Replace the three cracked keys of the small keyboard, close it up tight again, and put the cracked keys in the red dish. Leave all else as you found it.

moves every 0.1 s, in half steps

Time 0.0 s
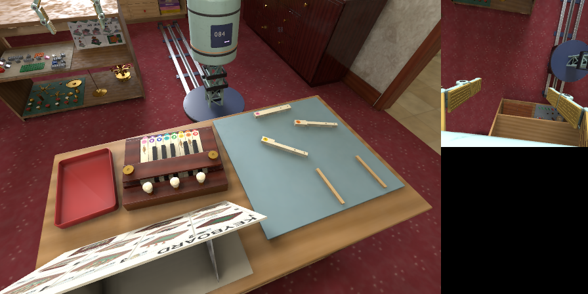C551 R355593485500600500594500533176e410409519

hold
R507490487500508500500
R517476467500520500460
R530472439500536500460
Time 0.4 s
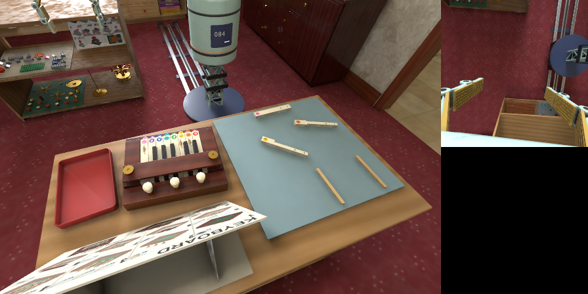C551 R357589480500600500597500523160e412408518

R541482418500552500460
R547492403500560500460
R551496397500562500460
R551500397499562498460
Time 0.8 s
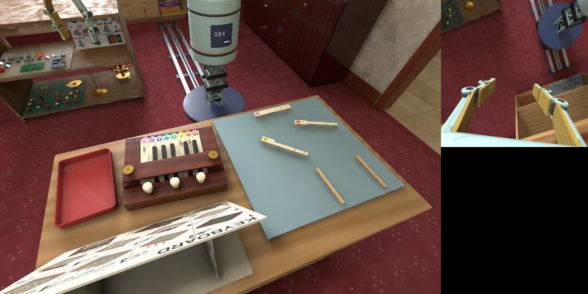C551 R367588460499600501598501479102e420408507

R551502397496564499460
R550502399496564499460
R552500398496564499465
R551500397497562497500
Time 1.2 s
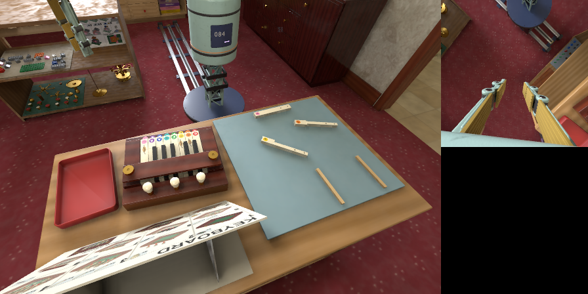C551 R378588438499600501577502436046e427411495

R551500397496562499500
R551502393496564499500
R554502392496566499500
R554500392496566499500
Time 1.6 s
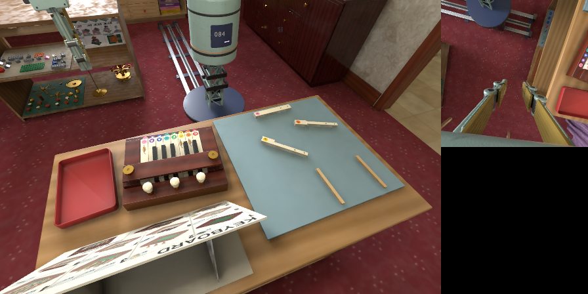C551 R389588415499600502538502408046e434416482

R553502394496566499500
R553500394496568499500
R551502393494568499500
R552502391494566499500
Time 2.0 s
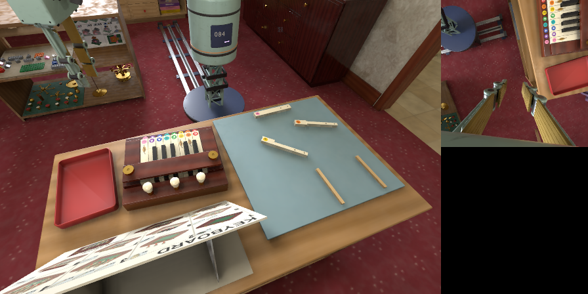C551 R401588393500600502489501401046e441423470

R554502390496566499500
R555502388496568499500
R555502388496570501500
R553500387496570501500
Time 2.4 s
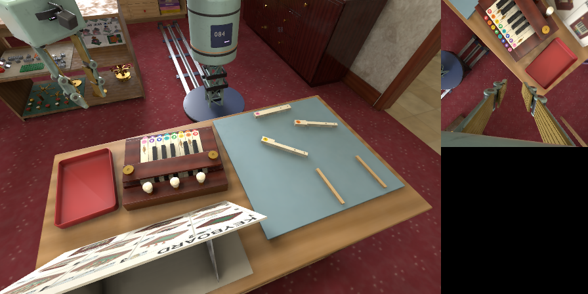C551 R413588369500600502441501419046e448432457

R555502388496568499500
R555502388496568499500
R555504388496570501500
R555504386494570500500
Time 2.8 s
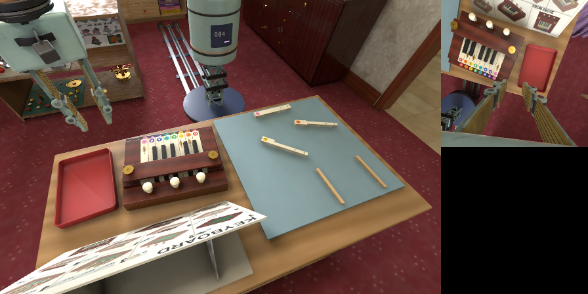C551 R425588345500600502409501459046e455446444

R552510389494566500500
R546520400496562501500
R539534417496550501500
R524546444494532500500
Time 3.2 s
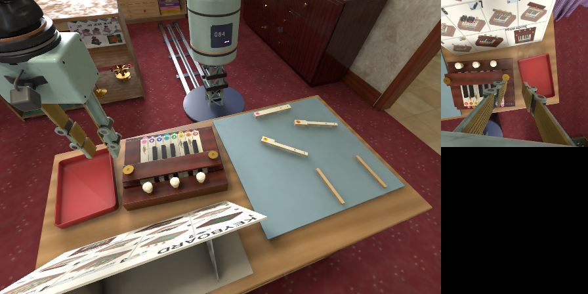C551 R435592326500600503400500499046e461463432

R511540472494518500500
R500522490
hold
hold
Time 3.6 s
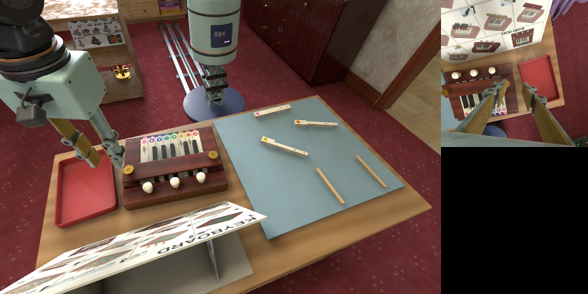C551 R435596324499600501400499504046e462468429

hold
hold
R518518509500498500500
R535536515500496500500
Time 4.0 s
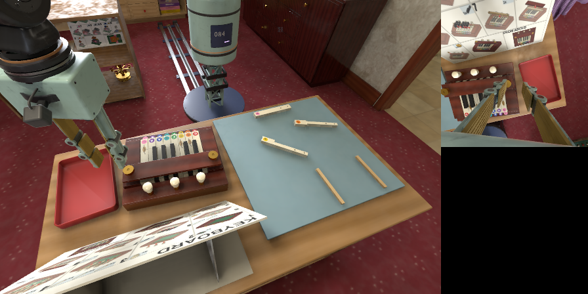C551 R436598324500600500400500504046e462467430

R538552514500496500500
R526554511
R515550506
R506536501498500500471
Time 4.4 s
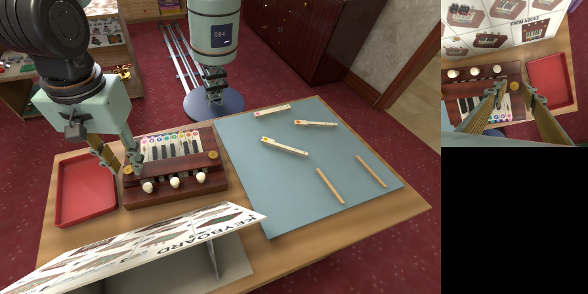C551 R443609327500600500400500502046e465469428

R500520500
hold
hold
hold
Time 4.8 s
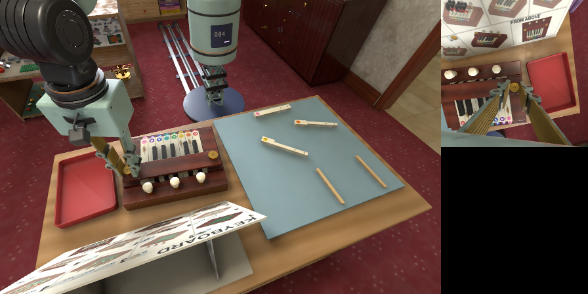C551 R442611327500600500400500502026e465470428

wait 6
R500496500
hold
hold
R500496500500466500500
R500496500500432500500
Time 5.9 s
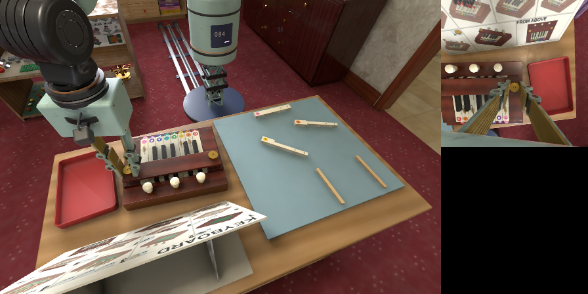C551 R442611327500600499401500486026e465470428

R500496500502418500500
R500496500502418500500
R500496500500420500500
R500496502498420500500
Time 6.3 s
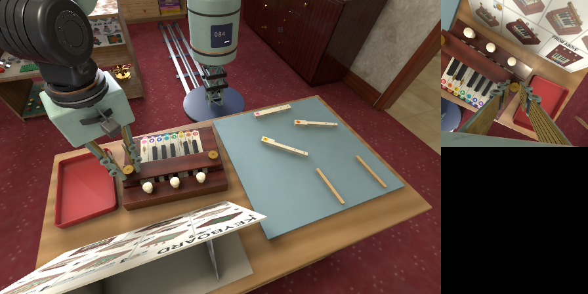C551 R443611327500600500427500432026e465470428

R498496500500420500500
R498496500502420500500
R500496500502420500500
R500496500500420500500
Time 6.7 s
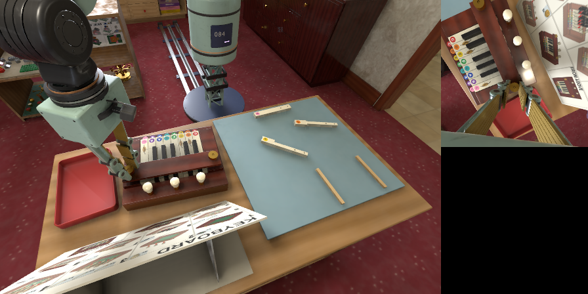C551 R443611327500600500479500402026e465470428

R500496500500420500500
R498496500500420500500
R498496500500420500500
R498496500500418500500
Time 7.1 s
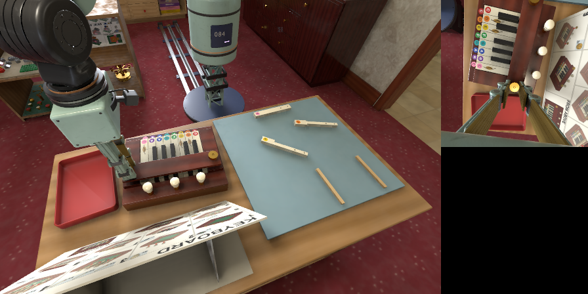C551 R443611327500600500538500407026e465470428

R498496500500418500500
R498496500500420500500
R500496500500420500500
R500496500500420502500
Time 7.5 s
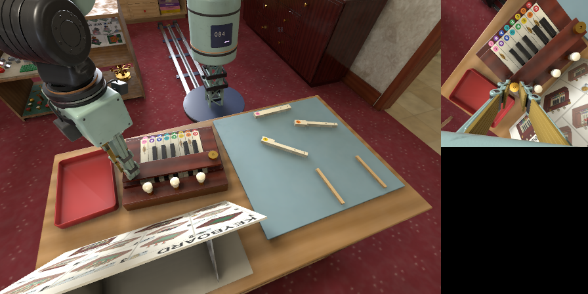C551 R442611327500600500584500445026e465470428

R500496500500420502500
R498496500500420500500
R498496500500418500500
R498496500500418500500
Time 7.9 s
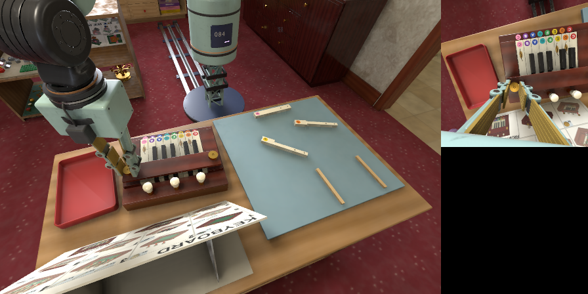C551 R442611327500600501600500503026e465470428

R500496500498420500500
R500496500498420500500
R500496500500420500500
R500496500500420500500
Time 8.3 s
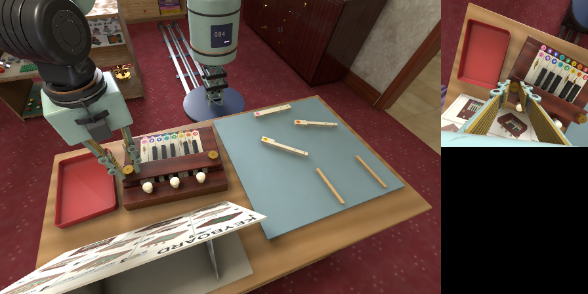C551 R442611327500600500581500559026e465470428

R500496500500420500500
R500496500500420500500
R500496500500420500500
R500496500500418500500
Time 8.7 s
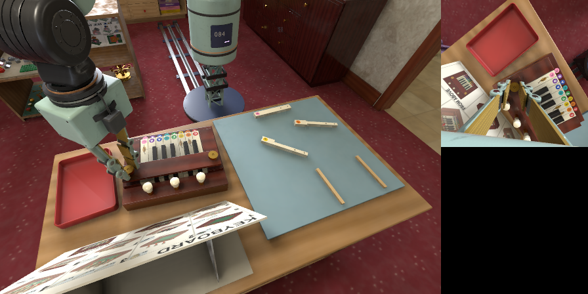C551 R442611327500600500534500594026e465470428

R500496500500420500500
R500496500500420500500
R500496500500420500500
R500496500500418500500
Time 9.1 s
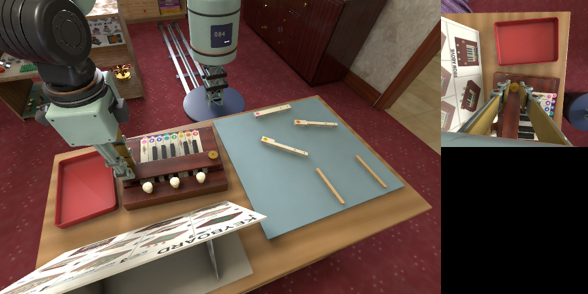C551 R442611327500600500474500597026e465470428

R500496500500420500500
R500496500500420500500
R500496500500420500500
R500496500500420500500
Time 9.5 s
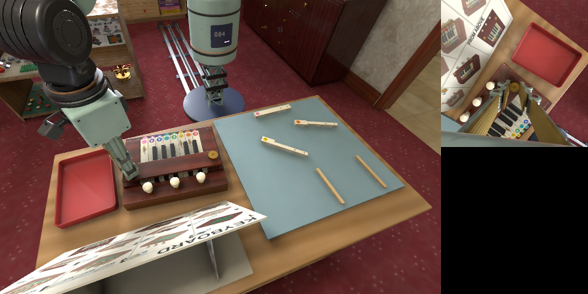C551 R442611327500600500424500565026e465470428

R500496500500424500500
R500496500500452500500
hold
hold
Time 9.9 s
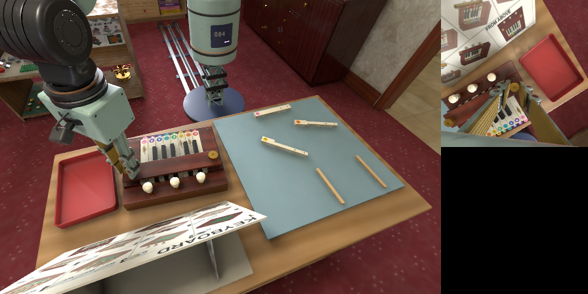C551 R442611327500600500409500541026e465470428

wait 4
R500494500
hold
hold
R500494500500504500511
R500494500500512500500
R500494502500538500500
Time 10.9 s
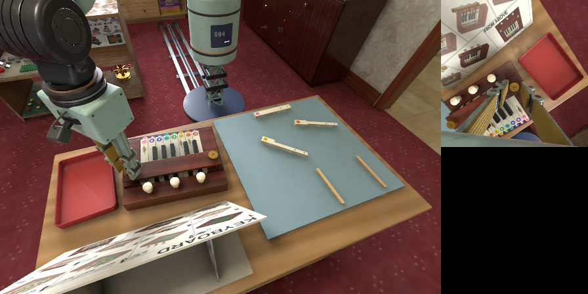C551 R442610326500600500412500547037e465470428

R500498502500566500500
R500504500500582500500
R500502500500584500500
R500502500500582500500
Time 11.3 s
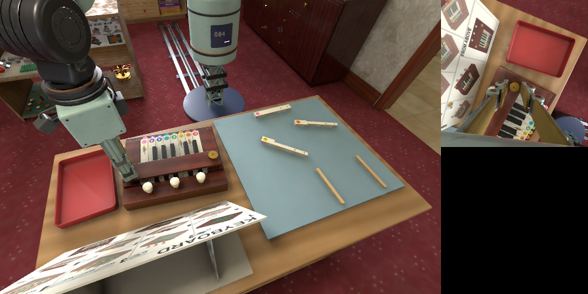C551 R442610327500600500453500588037e465470428

R500500500500582500500
R502500500500584500500
R500500500500582500500
R500500500500582500500
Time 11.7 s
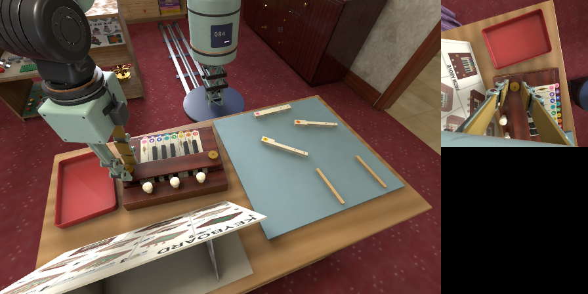C551 R442610326500600500513500599037e465470428

R500502500500582500500
R500500500500582500500
R500500500500582500500
R500500500500582500500
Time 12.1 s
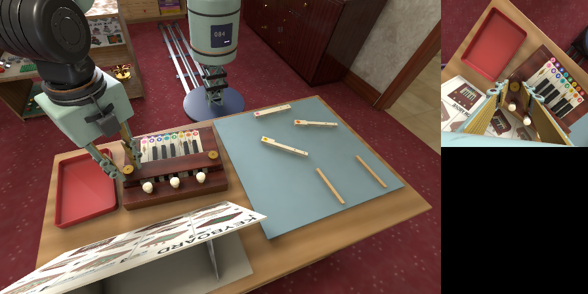C551 R442611327500600500568500573037e465470428

R500500500500584500500
R500500500500582500500
R500500502500582500500
R500500500500582500500
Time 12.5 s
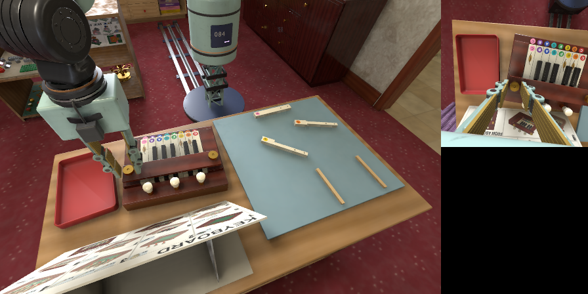C551 R442610327500600500598500520037e465470428

R500500500500582500500
R500500500500582500500
R500500500500582500500
R500500500500582500500
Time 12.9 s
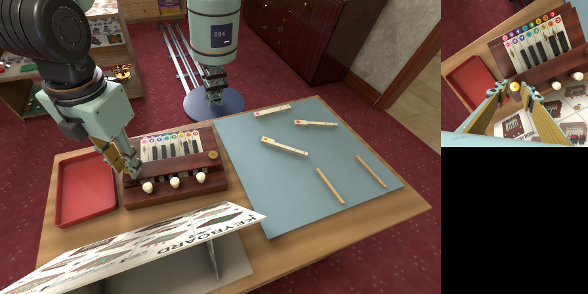C551 R442610327500600500591500460037e465470428

R500500500500584500500
R500500500500584500500
R500500500500582500500
R500500500500582500500
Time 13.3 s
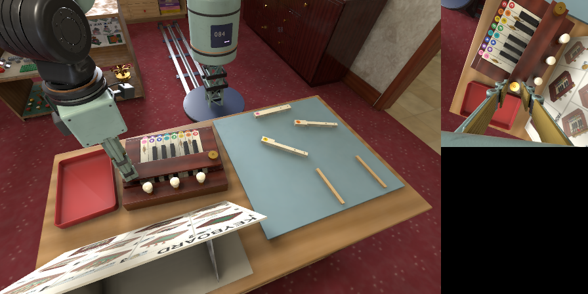C551 R442611327500600500551500414037e465470428

R500500500500582500500
R500500500500582500500
R500500500500582500500
R500500500500582500500
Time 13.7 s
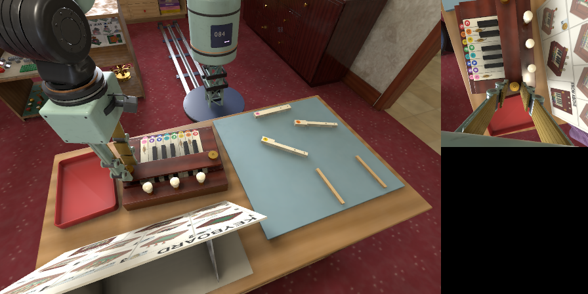C551 R442610327500600500491500400037e465470428

R500500500500582500500
R500500500500582500500
R500500500500582500500
R500500500498582500500
